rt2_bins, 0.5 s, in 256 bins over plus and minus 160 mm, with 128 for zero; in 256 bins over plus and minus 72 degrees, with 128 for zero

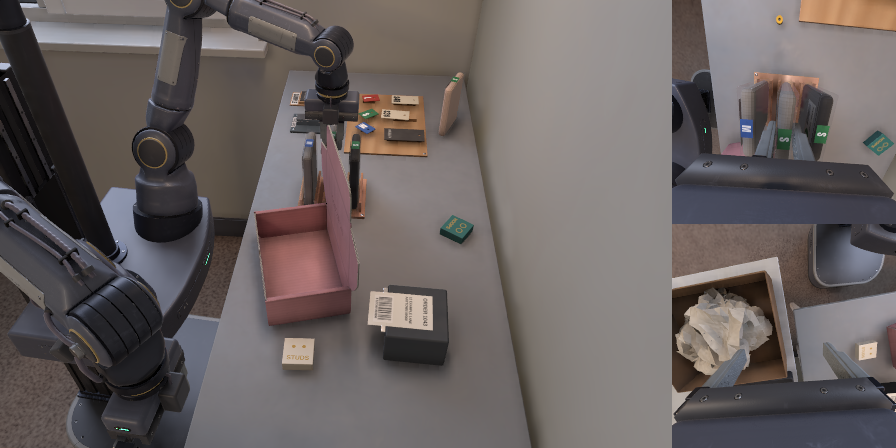R 342 -464 202, 0 0 -100, 0 100 0, 110. L 442 241 160, -1 0 -100, 100 8 0, 21. Base. Camera 612 -760 876, -11 72 -69, 99 16 0

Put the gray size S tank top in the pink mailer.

0 128 128 128 128 128 128 0 119 132 213 128 120 129 217 128 128 128
